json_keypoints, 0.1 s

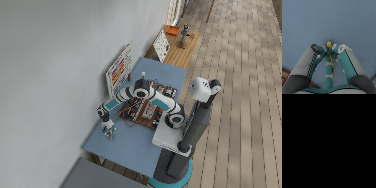R 528 219 844, -29 21 -93, 76 -55 -36, 12, tips 0 -15 147, 14 -4 146, 8 12 146, -8 11 146, -13 -5 146. Base. Camera 70 810 2196, 21 -62 -76, -93 -37 4
{"arm": {"points": [562.3, 193.4, 956.1, 515.5, 227.8, 849.9, 540.0, 210.1, 838.3], "thumb": [0.0, -14.7, 146.8], "index": [13.6, -4.3, 146.4], "middle": [7.8, 11.6, 146.3], "ring": [-7.8, 11.4, 146.3], "little": [-13.4, -4.7, 146.4]}, "base": [0.0, 0.0, 0.000]}

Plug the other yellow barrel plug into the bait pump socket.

{"arm": {"points": [555.6, 199.3, 958.3, 516.5, 227.6, 847.2, 542.4, 208.9, 838.3], "thumb": [0.0, -14.1, 146.6], "index": [13.7, -4.9, 146.2], "middle": [7.9, 11.4, 146.2], "ring": [-8.7, 11.6, 146.2], "little": [-13.0, -4.6, 146.3]}, "base": [-0.2, 0.1, 0.000]}
